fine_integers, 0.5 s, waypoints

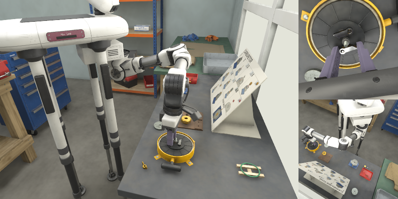R 239 -552 49, -1 0 -100, -76 -65 1, 32. Base. Camera -81 -1014 526, 39 78 -48, 89 -46 -3
23891,-55216,4854,28475,-13183,-153,3225,0,0,0

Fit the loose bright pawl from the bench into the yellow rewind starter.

23890,-55219,4860,28474,-13185,-152,4425,-10,-3,0
